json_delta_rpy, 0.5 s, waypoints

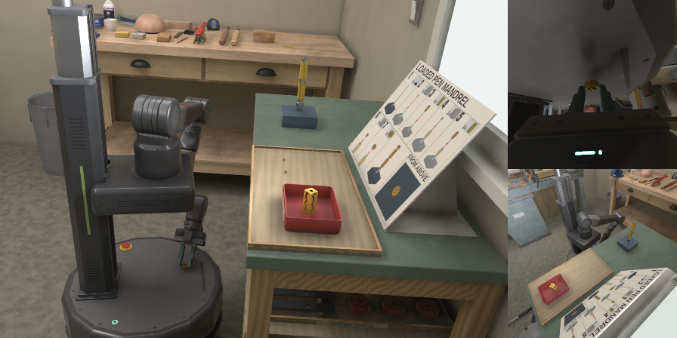R 142 37 285, -24 -65 -72, 94 -34 0, 27. Camera 109 -1314 1346, 17 88 -44, 98 -16 6

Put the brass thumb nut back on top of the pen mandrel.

{"arm": {"position": {"x": 48.6, "y": 137.2, "z": 119.7}, "rotation": {"roll": 12.7, "pitch": -4.5, "yaw": -0.9}, "grip": 0.00}}
